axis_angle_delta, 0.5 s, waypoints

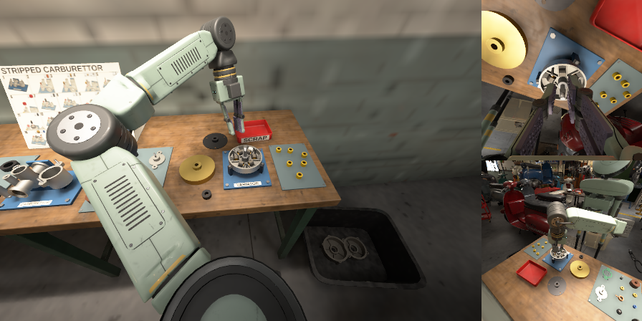R 702 -32 147, -26 -14 -95, 48 -88 0, 18. Base. Head -5 46. Camera 235 -8 482, 69 -6 -72, -9 -100 0

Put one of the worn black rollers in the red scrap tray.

position: -2.5 -1.6 -6.8; rotation: -0.44 0.58 0.68 2.0
base: 0.0 0.0 0.0
